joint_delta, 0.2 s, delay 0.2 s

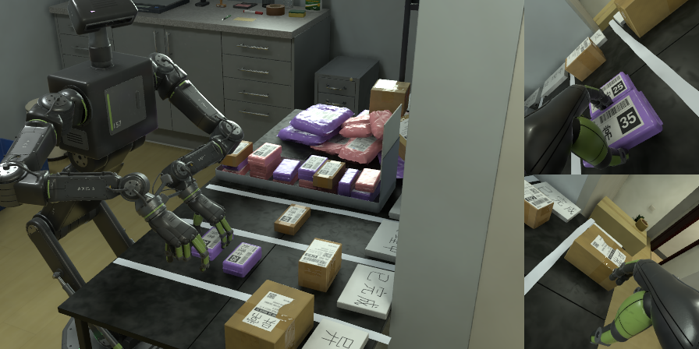R joints 69 65 -73 100 58 -53 36, 559 -329 185, 8 1 -100, 99 9 8, 84, tips 15 -3 125, 23 96 125, 6 96 125, -10 40 66, -21 39 59. L joints 54 6 -88 96 14 -95 92, 441 -66 59, 7 2 -100, -99 -10 -7, 65, tips 15 -8 124, 24 -88 125, 7 -88 125, -10 -42 56, -22 -42 51. Torso joints 413. Base. Camera 1407 -1339 1073, -47 76 -45, 85 52 -2

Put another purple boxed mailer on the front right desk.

R499500500500500501500501t500500500i500501501m500500500r500500500l501500500 L491495491481488518508486t503465493i499517499m499518497r500500500l500500500 B500500500
